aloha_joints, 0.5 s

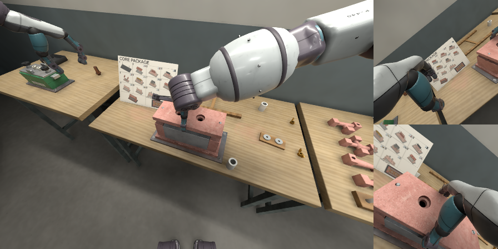R joints 132 28 -115 126 57 -86 122, 612 -13 177, 0 0 -100, 95 -32 0, 119, tips 24 -18 149, 30 138 148, 5 137 151. L joints 143 77 -105 99 103 -63 -8, 708 461 381, -1 -1 -100, -87 49 0, 69, tips 21 -13 153, 29 -103 155, 6 -103 155. Torso joints 446. Base. Head 0 51. Camera 210 0 616, 63 0 -78, 0 -100 0
[2.503, 1.340, -1.840, 1.728, 1.803, -1.102, -0.143, 0.58, 0.021, -0.013, 0.153, 0.029, -0.103, 0.155, 0.006, -0.103, 0.155, 2.298, 0.483, -2.014, 2.203, 0.993, -1.495, 2.129, 1.00, 0.024, -0.018, 0.149, 0.030, 0.138, 0.148, 0.005, 0.137, 0.151, 0.446, 0.000, 0.000, 0.000, 0.000, 0.891]

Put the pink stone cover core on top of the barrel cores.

[2.507, 1.342, -1.838, 1.731, 1.802, -1.105, -0.141, 0.58, 0.021, -0.013, 0.153, 0.029, -0.103, 0.155, 0.006, -0.103, 0.155, 2.293, 0.479, -2.027, 2.205, 0.978, -1.490, 2.142, 1.00, 0.024, 0.009, 0.154, 0.029, 0.121, 0.154, 0.005, 0.126, 0.152, 0.445, 0.000, 0.000, 0.000, 0.000, 0.891]
